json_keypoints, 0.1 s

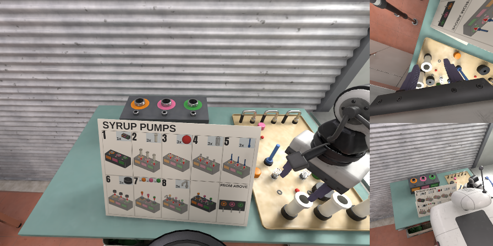R 445 -256 195, 0 0 -100, 82 57 0, 58. Base. Camera 252 2 567, 72 2 -69, 2 -100 0
{"arm": {"points": [445.4, -256.0, 315.0, 413.2, -277.9, 195.1, 477.2, -233.8, 195.0]}, "base": [0.0, 0.0, 0.000]}

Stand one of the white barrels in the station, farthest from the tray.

{"arm": {"points": [446.2, -291.9, 278.0, 412.8, -313.0, 158.3, 479.1, -272.4, 157.8]}, "base": [0.0, -0.1, 0.000]}
